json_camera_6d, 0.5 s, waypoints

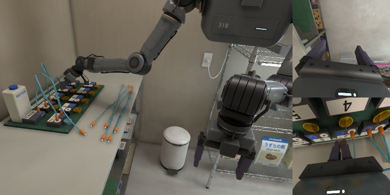R -503 -68 1087, -71 61 35, -4 47 -88, 11. L 183 176 462, -6 88 48, 95 21 -25, 94. Base. Camera 590, 6 -88 -48
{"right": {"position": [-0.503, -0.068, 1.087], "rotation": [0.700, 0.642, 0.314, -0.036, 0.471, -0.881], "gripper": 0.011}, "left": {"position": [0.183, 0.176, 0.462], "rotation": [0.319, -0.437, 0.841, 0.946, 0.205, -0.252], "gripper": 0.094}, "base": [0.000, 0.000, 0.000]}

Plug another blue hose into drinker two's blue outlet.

{"right": {"position": [-0.515, -0.054, 1.096], "rotation": [0.702, 0.635, 0.322, -0.030, 0.479, -0.877], "gripper": 0.000}, "left": {"position": [0.184, 0.177, 0.462], "rotation": [0.318, -0.437, 0.841, 0.946, 0.204, -0.252], "gripper": 0.094}, "base": [0.000, 0.000, 0.000]}
